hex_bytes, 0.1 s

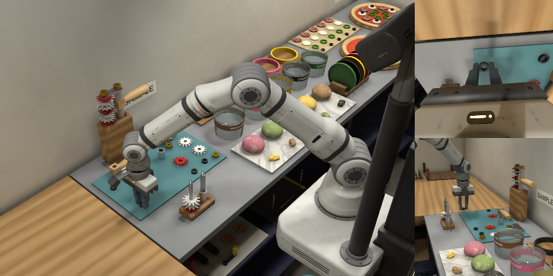R -198 1145 1105, 1 100 0, -75 1 66, 21. Base. Camera 1190, 0 63 78, 100 0 0

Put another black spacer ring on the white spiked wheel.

79177A728800800800D9F800800800
